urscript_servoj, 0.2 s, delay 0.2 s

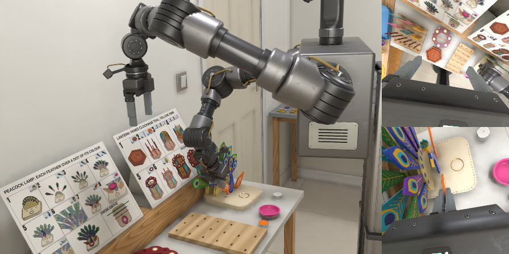R joints 81 10 -134 85 -74 -1 -81, 439 -288 843, -18 -47 -87, -94 35 0, 4. L joints 120 7 -111 73 -84 34 152, 584 113 1245, 0 0 -100, 0 -100 0, 110. Torso joints 855. Base. Camera 100 1225 1571, 27 -92 -29, -96 -27 -6
servoj([1.4132, 0.1805, -2.3438, 1.4880, -1.2834, -0.0231, -1.4182]) # right
rq_move(246) # right
servoj([2.1000, 0.1236, -1.9372, 1.2729, -1.4593, 0.5859, 2.6546]) # left
rq_move(0) # left
set_torso([0.855])
set_base([0.000, 0.000, 0.0000])

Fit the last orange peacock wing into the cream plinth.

servoj([1.3840, 0.1684, -2.3612, 1.3998, -1.2588, -0.0144, -1.4768]) # right
rq_move(255) # right
servoj([2.1004, 0.1252, -1.9361, 1.2756, -1.4593, 0.5850, 2.6561]) # left
set_base([0.000, 0.000, 0.0004])
